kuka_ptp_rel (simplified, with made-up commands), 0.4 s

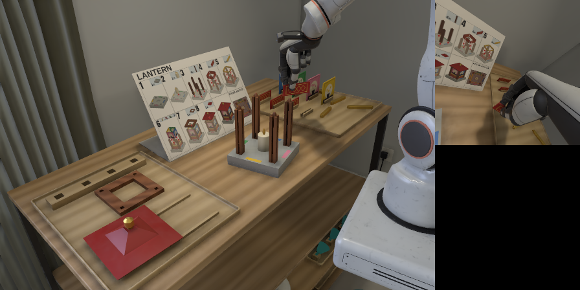R joints 38 3 119 -22 20 14, 517 -356 175, 3 -7 -100, 73 -68 7, 0, tips 21 57 176, 34 77 178, 9 78 178, -14 61 80, -31 59 73. Torso joints 474. Base. Camera 70 710 585, 51 -71 -49, -83 -56 -6

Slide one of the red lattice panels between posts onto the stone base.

PTP_REL {A1 -10.07, A2 -3.98, A3 0.49, A4 -25.31, A5 15.94, A6 31.90}
